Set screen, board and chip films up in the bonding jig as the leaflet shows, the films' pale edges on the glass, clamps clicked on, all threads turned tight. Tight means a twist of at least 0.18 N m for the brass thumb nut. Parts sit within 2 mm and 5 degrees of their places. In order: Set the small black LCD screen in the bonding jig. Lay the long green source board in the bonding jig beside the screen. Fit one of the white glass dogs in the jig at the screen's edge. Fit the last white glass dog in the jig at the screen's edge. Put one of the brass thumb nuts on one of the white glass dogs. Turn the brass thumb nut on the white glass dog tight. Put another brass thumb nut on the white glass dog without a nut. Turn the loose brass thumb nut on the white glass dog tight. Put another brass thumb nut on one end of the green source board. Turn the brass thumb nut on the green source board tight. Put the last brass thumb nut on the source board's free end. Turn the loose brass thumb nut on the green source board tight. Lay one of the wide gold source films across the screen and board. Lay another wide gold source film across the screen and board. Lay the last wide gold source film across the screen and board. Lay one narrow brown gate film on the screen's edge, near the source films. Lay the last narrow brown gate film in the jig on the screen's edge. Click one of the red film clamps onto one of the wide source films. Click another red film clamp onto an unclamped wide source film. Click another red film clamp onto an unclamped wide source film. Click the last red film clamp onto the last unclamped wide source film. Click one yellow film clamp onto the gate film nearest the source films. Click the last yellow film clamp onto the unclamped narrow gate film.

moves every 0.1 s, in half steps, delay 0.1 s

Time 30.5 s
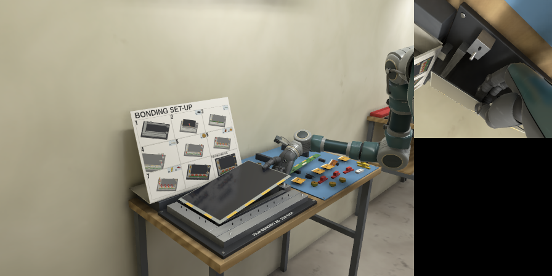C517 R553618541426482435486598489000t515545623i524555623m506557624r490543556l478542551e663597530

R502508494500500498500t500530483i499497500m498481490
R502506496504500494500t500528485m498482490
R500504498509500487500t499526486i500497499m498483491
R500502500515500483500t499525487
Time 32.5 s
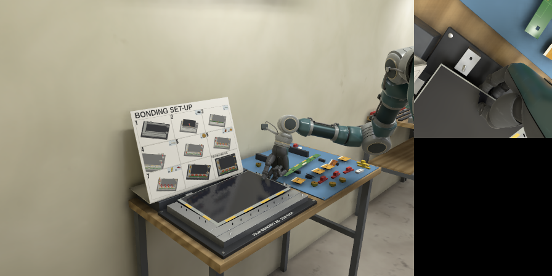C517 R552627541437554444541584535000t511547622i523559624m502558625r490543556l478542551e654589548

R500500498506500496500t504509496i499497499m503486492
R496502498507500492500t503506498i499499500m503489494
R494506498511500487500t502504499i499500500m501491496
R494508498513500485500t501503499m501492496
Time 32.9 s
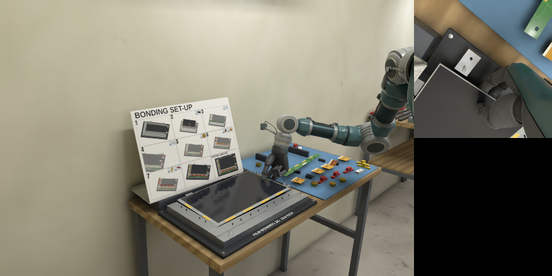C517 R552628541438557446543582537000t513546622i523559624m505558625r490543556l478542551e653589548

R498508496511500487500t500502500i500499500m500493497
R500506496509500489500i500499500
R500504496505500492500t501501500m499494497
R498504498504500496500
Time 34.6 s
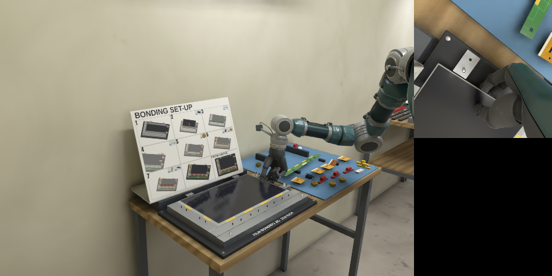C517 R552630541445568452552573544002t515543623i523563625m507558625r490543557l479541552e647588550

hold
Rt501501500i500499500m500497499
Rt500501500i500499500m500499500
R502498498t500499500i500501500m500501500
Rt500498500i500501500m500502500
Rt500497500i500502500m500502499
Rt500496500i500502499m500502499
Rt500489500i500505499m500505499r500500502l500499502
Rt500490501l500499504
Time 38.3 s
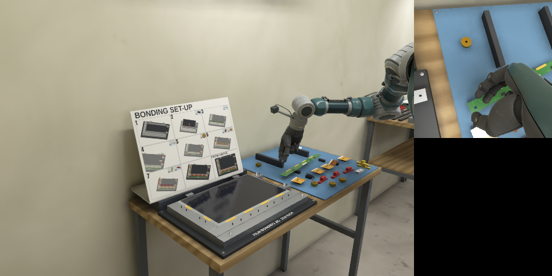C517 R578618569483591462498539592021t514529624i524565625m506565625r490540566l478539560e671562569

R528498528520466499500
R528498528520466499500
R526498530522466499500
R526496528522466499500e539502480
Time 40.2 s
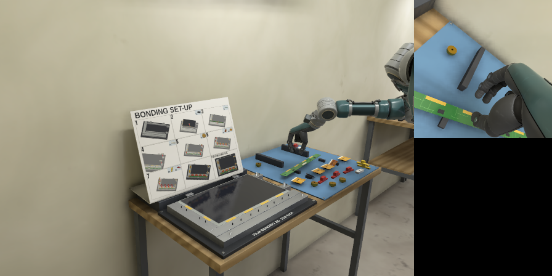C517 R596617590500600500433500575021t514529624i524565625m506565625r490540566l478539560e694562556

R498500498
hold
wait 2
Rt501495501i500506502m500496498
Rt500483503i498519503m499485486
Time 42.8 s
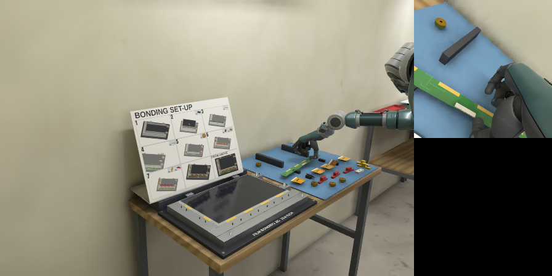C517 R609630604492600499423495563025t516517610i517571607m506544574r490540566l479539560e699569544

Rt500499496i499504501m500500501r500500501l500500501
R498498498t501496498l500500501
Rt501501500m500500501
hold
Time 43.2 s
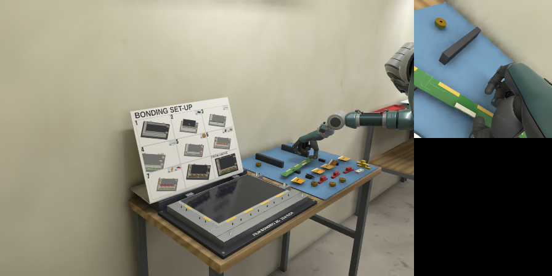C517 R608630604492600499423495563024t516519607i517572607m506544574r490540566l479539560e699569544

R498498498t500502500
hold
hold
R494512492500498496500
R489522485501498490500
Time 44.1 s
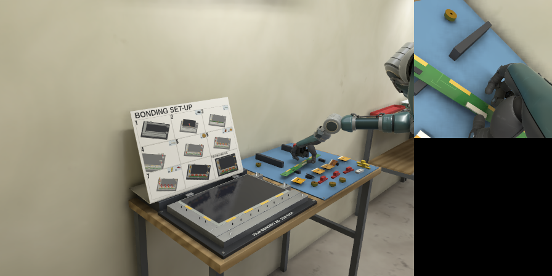C517 R607636602499600500422500563022t517521607i517572607m506544574r490540566l479539560e696571545

R498514498
hold
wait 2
Rt501505500i501495501
Rt501511500i501489501
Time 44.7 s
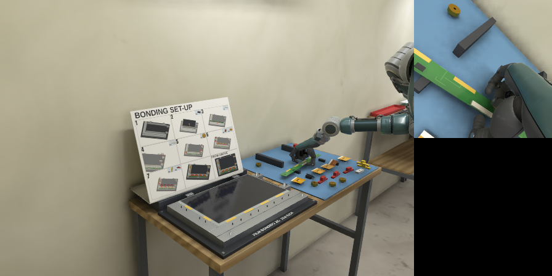C517 R606638601500600499422501563022t517521607i517572607m506544574r490540566l479539560e694573545

Rt500502499i500499499m500500499r500500499
Ri500499500m500500499r500501500
Ri500497499
Rt500502499i501493498m500500498r500500498l500500498
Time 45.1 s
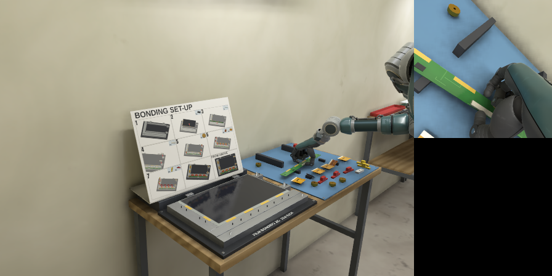C517 R607638601500600499422501563015t517526606i517567607m506544574r490540566l479539560e694573545

Rt500501500i500498500m500500501r500499500l500500499
Rt501504501i500498501l500500501
Rt500501500i500498500m500500501r500500501l500500501
Rt500504499i501495498m500500497r500501498l500500498
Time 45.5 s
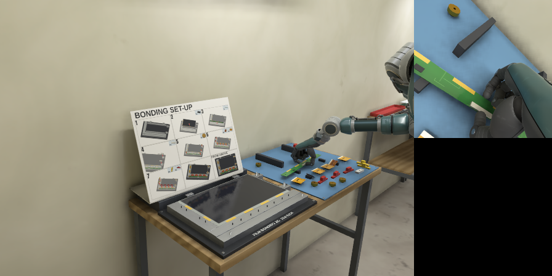C517 R607638601500600499422501563012t517526606i518564608m506543574r490540566l479539559e694573545

Rt500502499i501497499r500500497l501500497
Rt501504499i501496499m500500497r500500497
Rt501505499i501494498m500500497r500500497l501501498
Rt500505498i501493497m500500497r500500497l500500498
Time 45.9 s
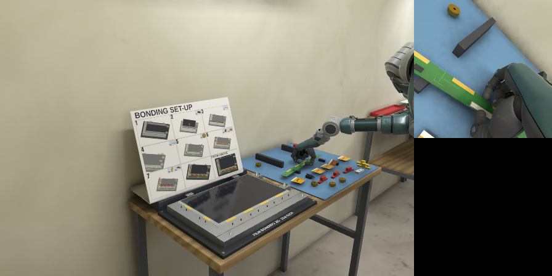C517 R607638601500600499422501563010t518528606i518563608m506543571r490540563l479539557e694572545

Rt500505498i501492496m500500497r500500497l500500498
Ri501491496m500500497r500500497l500500498
hold
Rt500502499i501496498r500501500
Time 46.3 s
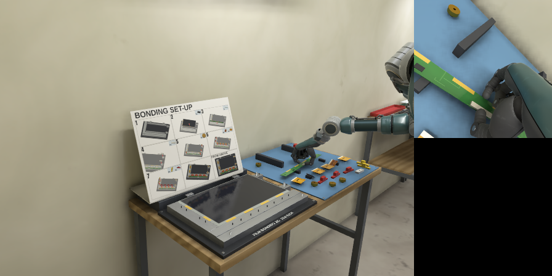C517 R606638601500600499422501562009t518529606i518563609m506543567r490540560l479540554e694572545

Rt500499500i501500500m500500502r500500501l500500501
Ri500501500m500500502
Rt500497500i500502500
Rt499497500i499503500
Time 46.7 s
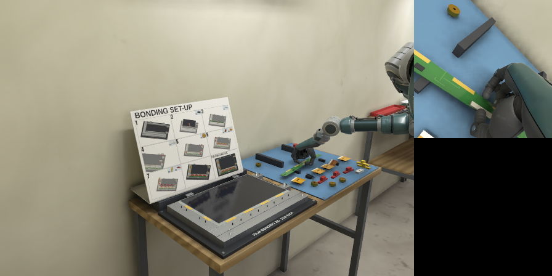C517 R607638601500600499422501562009t518529606i518563609m506543567r490540560l478540554e694572545

Rt499497500i499504500
Rt499493501i499508500m500500502r500500502l500500502
Ri499507499m500500504
Rt500497500i500504499m500500505r500500502
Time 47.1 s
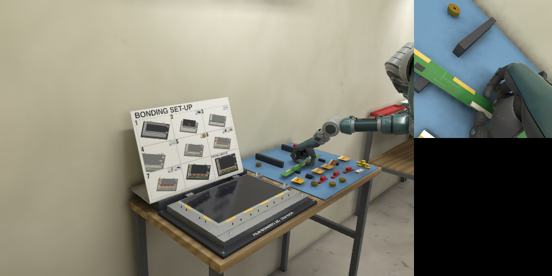C517 R607638601500600499422501563017t517524606i517569609m506543568r490540561l478540555e694573545

Rm500500504r500500502l500500502
Rr500500502
Rr500500502
Rr500500502l501500501
Rr500500502l501499502
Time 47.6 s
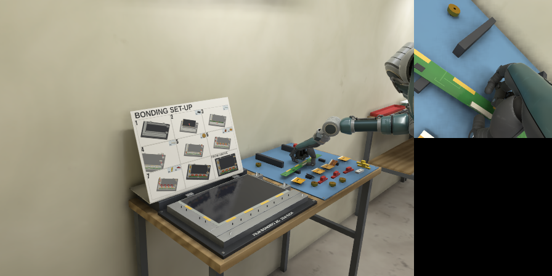C517 R607638601500600499422501563022t517521606i517573608m506543574r490540565l479540558e694573545

Rl501500501
R502490500l500500501
R504472504
R506460506
R504460506
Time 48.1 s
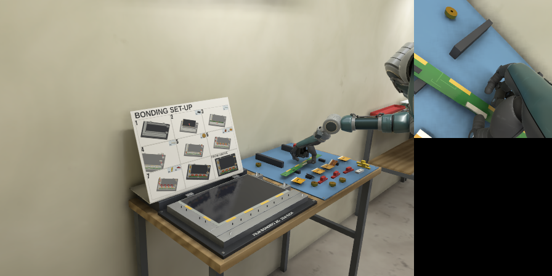C517 R607635602500600499422501563022t517521606i517573608m506543574r490540566l479539560e695571545

R502470504
hold
R500496498
hold
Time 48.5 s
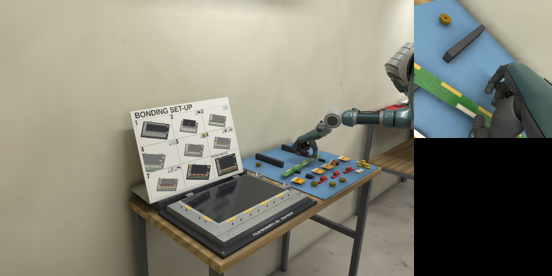C517 R608630603500600499422501563022t517521606i517573608m506543574r490540566l479539560e697569546

hold
R502500502
R504500508502500502500
R504500506
hold
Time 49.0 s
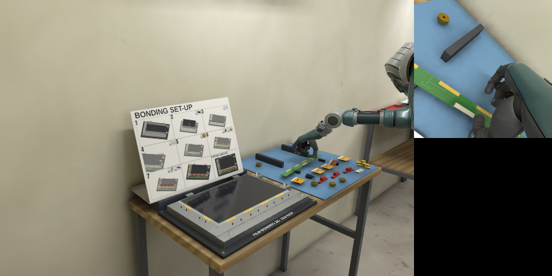C517 R609630604499600500422499563022t517521606i517573608m506543574r490540566l479539560e697568546

hold
hold
R498510494494500496500
R495520490490502493500
R493526490487502491500
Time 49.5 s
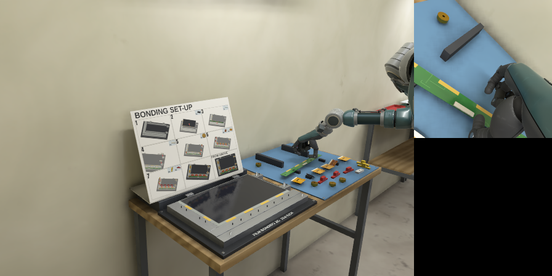C517 R609631604500600498422501563022t517521606i517573608m506543574r490540566l479539560e697568547

R493526490488500493500
R496526492492500495500
R498524494
R500514496
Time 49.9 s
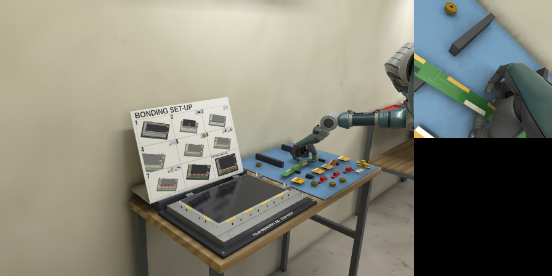C517 R608636602505599490423510563022t517521606i517573608m506543574r490540566l479539560e694569550

R500504496500500500500
R500500498
hold
Rt500503500i500497500
Rt500508500i500492500
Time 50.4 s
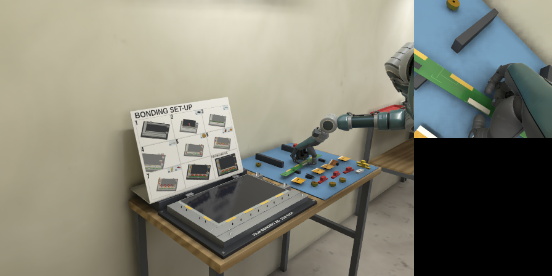C517 R608639602506599490423511563022t517521606i517573608m506543574r490540566l479539560e693569549

Rt500506501i500499500
Rt500502499i500498499m500500499r500500499l500500499
Rt500499500i500496500m500500501r499500500l501500500
Rt500501500m500500501
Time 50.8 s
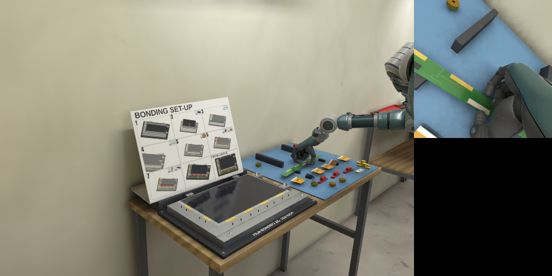C517 R608638602506599490423511563014t517527606i517568607m506543573r490540566l479539559e693569549

Rt500503500i500495500r500500501
Rt500504500i500499500
Rt500501499i500498499
Rt501504498i501495498m500500497r500500498l500500498
Rt501506497i502492496r500500497
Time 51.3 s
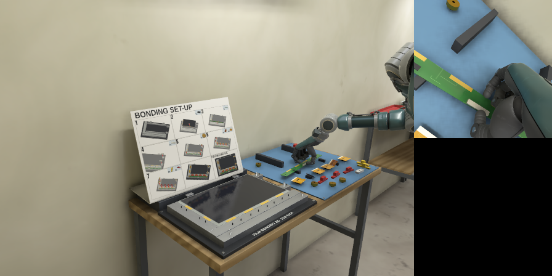C517 R608638602506599490423511563011t517528607i517565608m506543574r490540566l479539560e693569549

Rm500500497r500500497l501500497
Rt500508497i501492498m500500497r500500497
Rm500500497r500500497l501500497
Rm500500497r500500497
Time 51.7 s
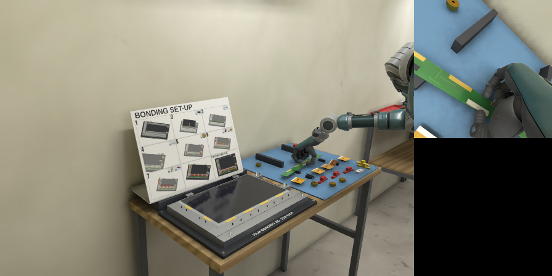C517 R608638602506599490423511563010t518528607i518563607m506543570r490540563l479539557e693569549

hold
Rt501508496m500500497r500500497l500500498
hold
R500500498m500500497r500501498l500500498
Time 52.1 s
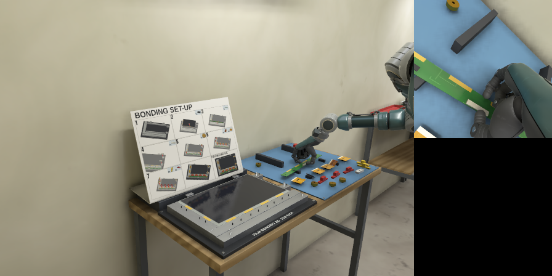C517 R608638602505599490423511563010t517528607i518563608m506543567r491539560l479539554e693569549

R500498498
R500496498
R498492498m500501499r499501499l500501499
R498486498
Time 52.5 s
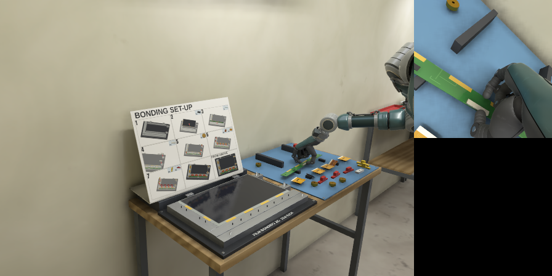C517 R608638602506599490423511563010t517528607i518564608m506543564r491540558l479539552e693569549

R500478498
R500460496m500501499r500501499l500501499
R498440494
R489422479t500503498i501495498m500500501r500502500l500501500e506494502
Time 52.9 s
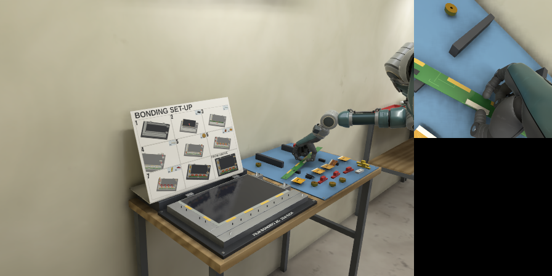C517 R608633602506599490423511563010t517529607i518564609m506545563r490541557l478541551e694568550

R480418461500502500500i501496498m500499503r500501502l500500502e499512490
R466442432502504500500e493524482
R454472407502504500500m500500503r500499502l501499502
R447492395502504500500
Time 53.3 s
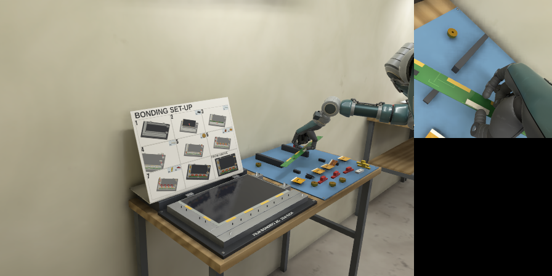C517 R604618594505599491424510564010t517529607i518564609m506544565r490542558l478541553e695569548

R447500395502504502500
R445502395502504502500
R447502393502504502500
R447500393502504502500m500499501r500500501l500500501
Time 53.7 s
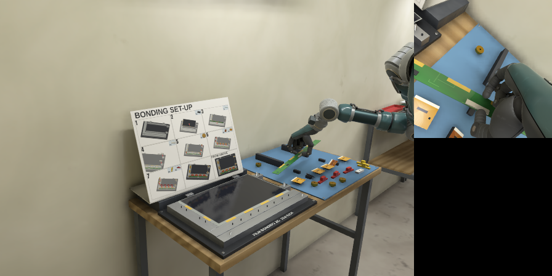C517 R593618573504600492426508566010t517529607i518564609m506544567r490542559l479540554e691577543

R447500395
R447500395502502500500
R447500395502504502500
R447500393502504502500
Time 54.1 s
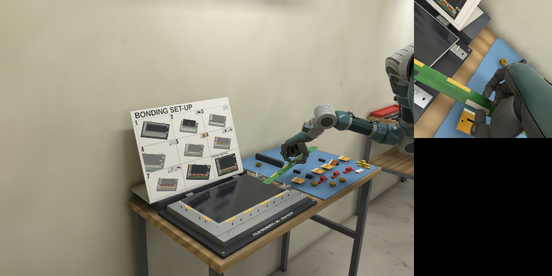C517 R582618551503600494427506568010t517529607i518564609m506543568r490542560l478540554e680587538

R447500393502504502500
R447500395502504502500e423540457
R449502395500504500500e423536453
R449500395502504500500
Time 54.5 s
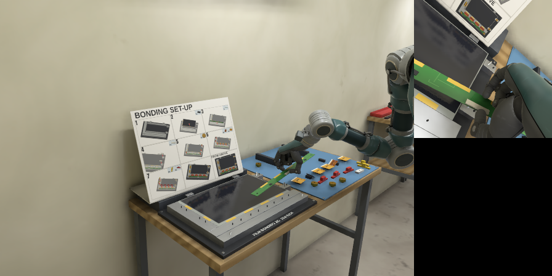C517 R571618529501600496430504571010t517529607i518564609m506543568r490542560l478540554e665597529

R449500395502504502500e422526443
R449500395502504502500e423518449
R450502397502504502500e426512444
R452510401e436508438
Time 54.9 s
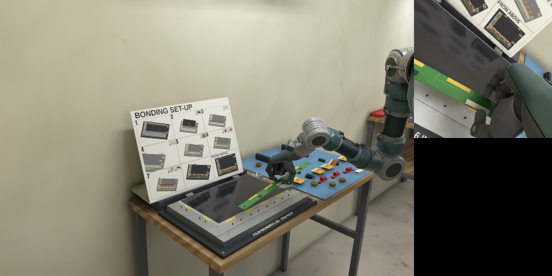C517 R560618508501600498432502573010t517529607i518564609m506543568r490542560l478540554e648602518

R458520408500502502500e450506439
R472532438500502502500e475502459
R488538469
R500528492
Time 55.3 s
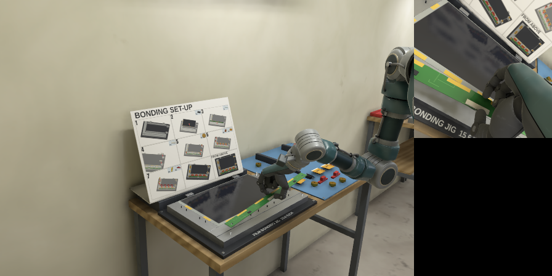C517 R550622490500600499433500574010t517529607i518564609m506543568r490542560l478540554e638603506

hold
hold
hold
hold
R502498498
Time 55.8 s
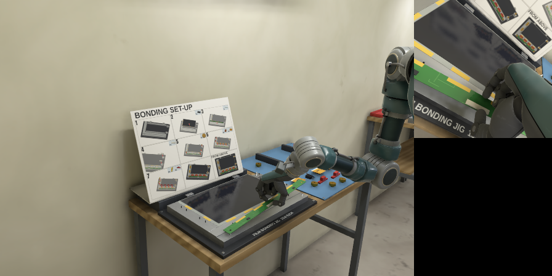C517 R550626489499600499433501574010t517529607i518564609m506543568r490542560l478540554e639603506

hold
R504498498
hold
R504498498502500500500
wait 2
R502502498500500504500
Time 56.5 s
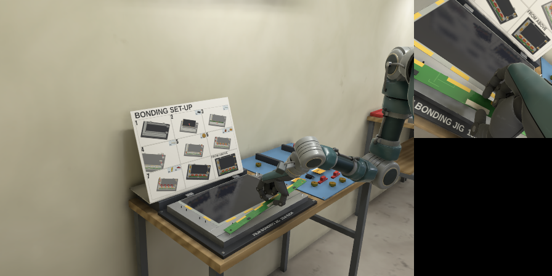C517 R550625489499600499433500574010t517529607i518564609m506543568r490542560l478540554e639603506

R502506498498500506500
R502508500498500508500e511500515
R502508500498502508500e507498524
R502508498498502508500e506498528
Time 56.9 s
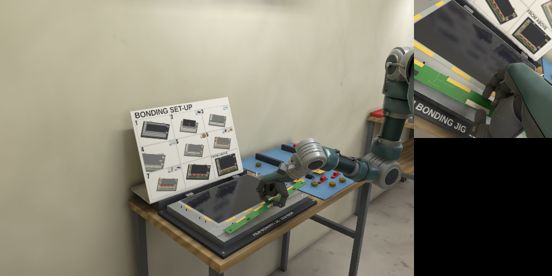C517 R550627489496600499433498574010t517529607i518564609m506543568r490542560l478540554e641604507

R502508498498500508500e506498526
R502508498499500510500e506498526
R502508500499500510500e506496526
R502508500500500508500e504496526
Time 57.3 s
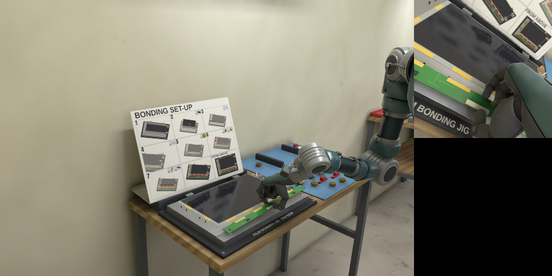C517 R550629489490599498434495575010t517529607i518564609m506543568r490542560l478540554e642603512

R502508498500500508500e501496524
R502508498498500508500
R502508498498500508500
hold
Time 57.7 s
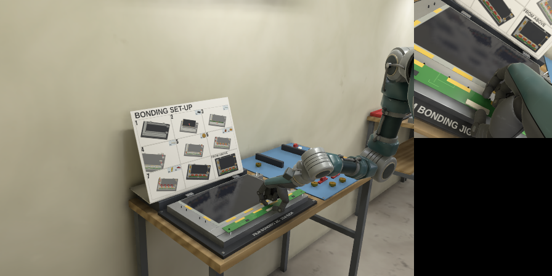C517 R550630489484599497434491575010t517529607i518564609m506543568r490542560l478540554e643602517

hold
hold
R502498498496500500500
R502496496494500498500t501501499i501495497
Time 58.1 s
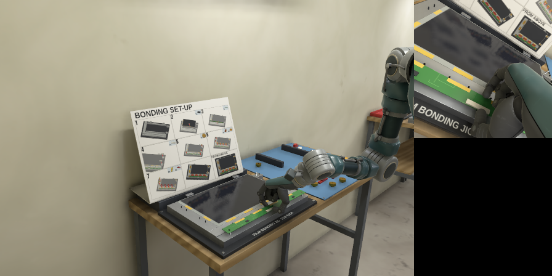C517 R550631489482598497435490575009t517529606i518564609m506543568r490542560l478540554e644602517

R504494494492500498500
R504492494492500498500
R504492494492500498500
R504492496492500498500
